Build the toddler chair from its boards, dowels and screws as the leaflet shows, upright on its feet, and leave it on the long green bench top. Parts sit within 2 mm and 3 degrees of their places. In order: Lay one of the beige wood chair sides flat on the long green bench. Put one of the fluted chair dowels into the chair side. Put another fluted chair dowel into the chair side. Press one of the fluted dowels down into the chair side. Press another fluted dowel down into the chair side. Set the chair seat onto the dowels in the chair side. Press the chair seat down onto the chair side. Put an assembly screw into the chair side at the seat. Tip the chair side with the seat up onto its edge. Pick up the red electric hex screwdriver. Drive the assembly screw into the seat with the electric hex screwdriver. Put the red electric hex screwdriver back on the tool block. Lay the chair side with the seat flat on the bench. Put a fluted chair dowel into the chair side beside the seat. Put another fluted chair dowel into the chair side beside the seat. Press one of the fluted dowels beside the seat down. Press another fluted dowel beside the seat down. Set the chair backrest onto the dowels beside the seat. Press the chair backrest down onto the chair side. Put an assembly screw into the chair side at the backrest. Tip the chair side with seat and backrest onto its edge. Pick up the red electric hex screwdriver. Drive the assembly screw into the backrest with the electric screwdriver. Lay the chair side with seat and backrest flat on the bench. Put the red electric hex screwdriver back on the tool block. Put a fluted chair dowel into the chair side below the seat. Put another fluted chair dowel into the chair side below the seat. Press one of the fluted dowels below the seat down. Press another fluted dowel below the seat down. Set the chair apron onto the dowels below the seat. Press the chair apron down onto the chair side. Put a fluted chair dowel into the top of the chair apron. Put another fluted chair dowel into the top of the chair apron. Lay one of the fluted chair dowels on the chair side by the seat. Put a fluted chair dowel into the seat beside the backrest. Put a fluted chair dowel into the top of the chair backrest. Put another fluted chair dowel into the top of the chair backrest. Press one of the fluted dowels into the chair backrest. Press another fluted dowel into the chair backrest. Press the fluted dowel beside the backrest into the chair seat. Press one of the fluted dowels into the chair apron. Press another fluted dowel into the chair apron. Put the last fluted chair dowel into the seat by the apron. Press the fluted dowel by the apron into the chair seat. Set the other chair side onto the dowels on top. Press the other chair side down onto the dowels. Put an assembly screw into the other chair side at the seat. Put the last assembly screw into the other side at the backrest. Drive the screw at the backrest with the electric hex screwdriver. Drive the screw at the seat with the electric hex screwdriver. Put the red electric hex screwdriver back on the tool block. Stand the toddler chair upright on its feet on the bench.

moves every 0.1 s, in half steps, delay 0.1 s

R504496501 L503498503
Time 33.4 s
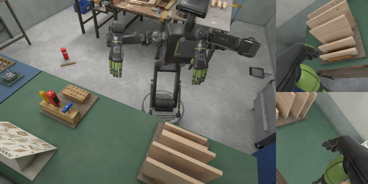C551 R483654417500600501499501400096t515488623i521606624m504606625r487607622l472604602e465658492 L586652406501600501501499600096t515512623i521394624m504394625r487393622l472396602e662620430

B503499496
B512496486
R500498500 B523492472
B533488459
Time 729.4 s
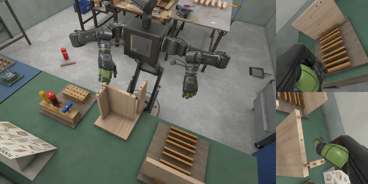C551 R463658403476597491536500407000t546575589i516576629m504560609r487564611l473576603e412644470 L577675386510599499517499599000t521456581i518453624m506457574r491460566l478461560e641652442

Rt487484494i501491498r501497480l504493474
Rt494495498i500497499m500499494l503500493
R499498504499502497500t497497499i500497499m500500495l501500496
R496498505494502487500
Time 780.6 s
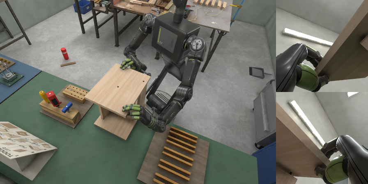C551 R485671431428497431501400504015t515531624i525560626m506561626r490543556l478542551e494711535 L493669354400495504495600497015t515470624i524440626m506440626r489457556l478458551e587692405

Rt500485500i500515499m500515499r500498503l501498502 Lt500515499i500485499m501484499r500502504l501502503
Rt500488501i500517499m500516499r500497504l500499503 Lt500511500i500483499m500482499r500501504l500501503
Rt500493501i499511500m500510500r500498506l500498506 Li499488500m499488500r501502507l501502506
Rt500499500i499502500m500502500 Lt500501500i499498500m499498500l500501504
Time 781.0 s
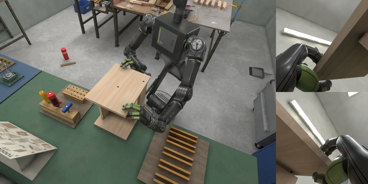C551 R485671431428497431500400503040t515519624i525574625m506574625r490541559l479540553e494711535 L493670354400496504496600496040t515481624i524426625m507426625r490459559l478459553e587692405

R501498503m500498500l500500503 Lt500499500m500502500r500500504
Rr500500502l501500502 Li500502500m500502500r500500502l500500502
Rr500500502 Lr500500502
Rr500500502 L500494504i500501500l501500502
Rr500500502l500500501 Lr500500501
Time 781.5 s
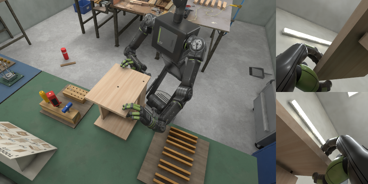C551 R485671431428498431500400503043t515518624i524576625m506575625r490540564l479539559e494711535 L493670354400496504496600496043t515482624i524424625m506424625r490460565l478461558e587692405

Lr500500501
L501496503
R503496508 L506494502
R524498527e501504513 L533496503
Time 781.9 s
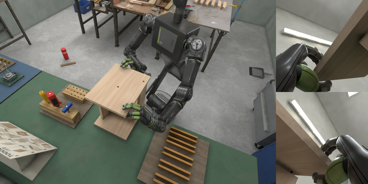C551 R485671431428498431500400503043t515518624i524576625m506575625r490540566l479539560e494711535 L493670354400496504496600497042t515482624i524425625m506424625r490460566l479461559e587692405

R546500546e509510527 L564498502
R557498557 L580498500
R554498554 L575498500
R532500534 L547500502
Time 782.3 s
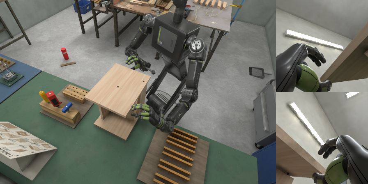C551 R495671441428498431500400503043t515518624i524576625m506575625r490540566l479539560e496713540 L507670353400496504496600496042t515482624i524425625m506424625r490460566l479461559e597696405

hold
hold
hold
hold
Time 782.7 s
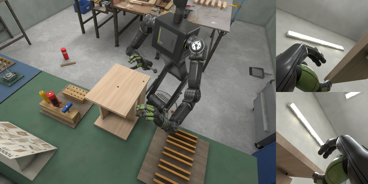C551 R497672443428498431500400503043t515518624i524576625m506575625r490540566l479539560e498714543 L510670353400496504496600497042t515482624i524425625m506424625r490460566l479461559e602697406

hold
R505498504 L503496503
R503498503 L503496503
R501498503
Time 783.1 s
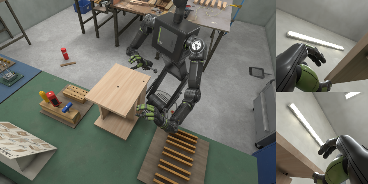C551 R498672443428497431500400503043t515518624i524576625m506575625r490540566l479539560e498715543 L510670353400496504496600496042t515482624i524425625m506424625r490460566l479461559e602697406

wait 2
Lt504498501i500496501m500500501
Lt528485499i501481499m500490502r500501505l500500501
Lt548464487i502458491m500467503r498491534l499500516
Lt547445469i503443475m499437487r494449553l493479540
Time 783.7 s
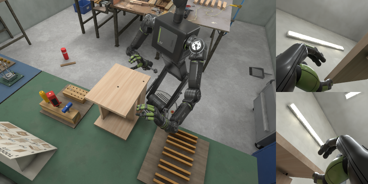C551 R498672443428497431500400503043t515518624i524576625m506575625r490540566l479539560e498715542 L511670353400496504496600496043t524478625i524418626m506422626r490460567l479461560e602697406

Lt520437457i502455474m498440477r493406530l483436536
Lt493449463m498466481r495413499l481423510
Lt485471478i500491492l486445488
Lt492491493i499501501m499500500r500488491l497483490
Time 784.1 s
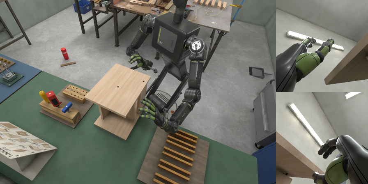C551 R498672443428497431500400503043t515518624i524576625m506575625r490540566l479539560e498715542 L511670353400496504496600496037t569408582i527360600m505354609r483375613l463402603e602697406

Lt497506505i494520518m499522513r500505504l499497497
Lt494522513i490552530m499568514r502543516l502518510
Lt482535512i492580523m502594481r505585497l511559507
Lt470543501i497567509m503573454r506583460l517572481
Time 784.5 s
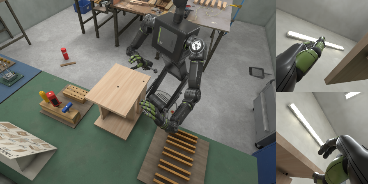C551 R498672443428497431500400503043t515518624i524576625m506575625r490540566l479539560e498715542 L511670353400496504496600496010t557407583i520380617m503384624r483377614l459388595e602697406

Lt472533495i500538498m504532456r505548451l514552458
Lt483521494m501506480l510517463
Lt492510497i500505499m500501494
Lt496504498i500505499m500500497r500500494
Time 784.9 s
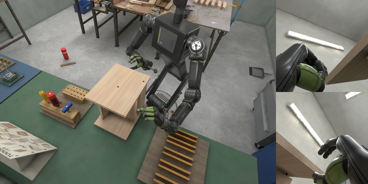C551 R498672443428497431500400503043t515518624i524576625m506575625r490540566l479539560e498715542 L511670353400496504496600496000t525451583i516446626m506456577r490460572l477461564e602697406

Rt505502501i500503501m501501500 Lt497503498
Rt528515499i501517500m501513503r500499505l500500501 Li501504499l500500499
Rt548537487i502541491m500539501r498509535l499500516
Rt547556469i502556478m499559489r494551553l493522540
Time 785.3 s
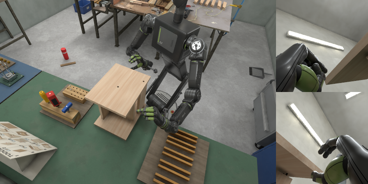C551 R498672443428497431500400503043t518519625i524578626m506576625r490540566l479539560e498715542 L511670353400496504496600496000t521455581i517451625m506456574r490460567l478461560e602697406

Rt520563457i501543477m498558476r492596529l483565535
Rt493551462i500520485m498536478r494587499l482579507
Rt486529478i500507492r499547482l487553488
Rt492509493i499503497m499502497l497514492
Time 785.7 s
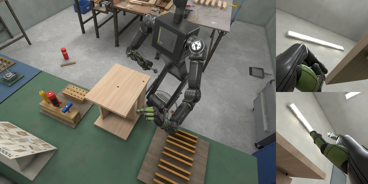C551 R498672443428497431500400503035t569592582i526636605m505648608r482626613l463599602e498715542 L511670353400496504496600496000t521456580i518452625m506456574r490460567l478461559e602697406

Rt497493506i494483513m499477515r501494504l499501499
Rt493478514i491447525m499430519r503456516l501485509
Rt482465512i493423519m501403485r506414496l511444506
Rt470457501i498433505m503424457r506417459l517427478
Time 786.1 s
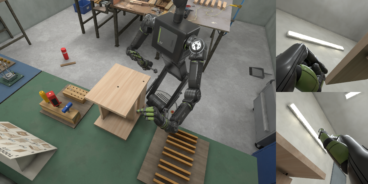C551 R498672443428497431500400503010t557593583i519616620m503620622r484622614l460612595e498715542 L511670353400496504496600496000t521456580i518452625m506456574r490460567l478461559e602697406

Rt473466493m502466458r504454447l513447459
Rt481478493i501487497m501493481l509482465
Ri500496499m500498493
Rt496496498m500500495l501500495
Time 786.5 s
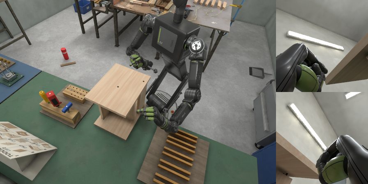C551 R498672443428497431500400503000t525549582i517550625m506544580r490540569l477539564e498715542 L511670353400496504496600496000t521456580i518452625m506456574r490460567l478461559e602697406

Rt498498499i500496499 L501474503
Ri500498500 L499436502
Ri500499500 L501406503
Ri500501500 L500398504
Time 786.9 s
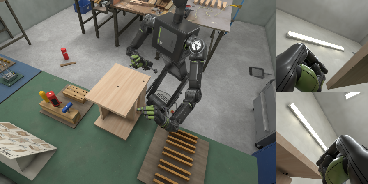C551 R498672443428497431500400503000t521545580i517547624m506544575r490540566l478539560e498715542 L510667353400496504496600497000t521456580i518452625m506457574r490460567l478461559e603696404

L501398503e504474480
L501398503
Ri500499500 L501400503
Ri500498500 L500400504
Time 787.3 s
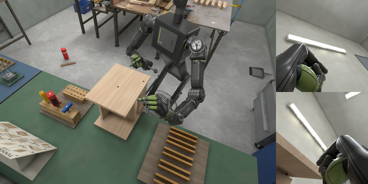C551 R498672443428497431500400503000t521545580i517548624m506544575r490540566l478539560e498715542 L511643353400496504496600496000t521456580i518452625m506457574r490460567l478461559e605690400

Ri500499500 L500422504500498500500
Ri500501500 L501460503
hold
hold
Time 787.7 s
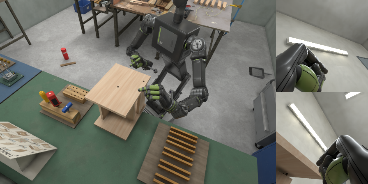C551 R498672443428497431500400503000t521545580i517547624m506544575r490540566l478539560e498715542 L511627353400497504496600497000t521456580i518452625m506457574r490460567l478461559e606683395

hold
Ri500502501
hold
L498498506
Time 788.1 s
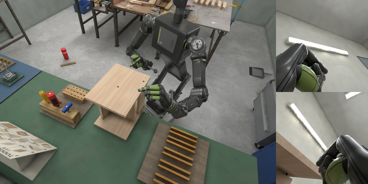C551 R498672443428497431500400503000t521544580i518547624m506544575r490540566l478539560e498715542 L511628353400496504496600497000t521456580i518452625m506457574r490460567l478461559e606683396

hold
hold
hold
L499494504
L497486501501498503500
